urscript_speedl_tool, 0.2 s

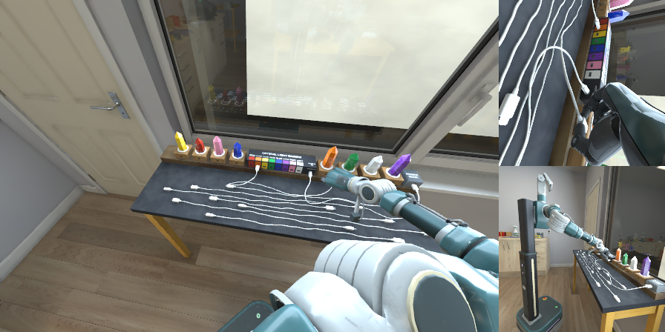R 352 616 454, 33 77 55, -86 0 51, 1, tips 19 35 107, 19 57 108, 6 45 63, -10 43 56, -22 42 51. Base. Head -35 48. Camera 694, 0 74 67, 100 0 0

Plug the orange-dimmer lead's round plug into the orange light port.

speedl(in_tool([-0.014, 0.016, 0.018, -0.34, -0.03, -0.48]), a=5)
rq_move(255)
set_thumb([0.000, 0.000, 0.000])
set_index([0.000, 0.000, 0.000])
set_middle([0.000, 0.000, 0.000])
set_ring([0.000, 0.000, 0.000])
set_little([0.000, 0.000, 0.000])
set_base([0.000, 0.000, 0.00])
set_head([0.00, 0.00])
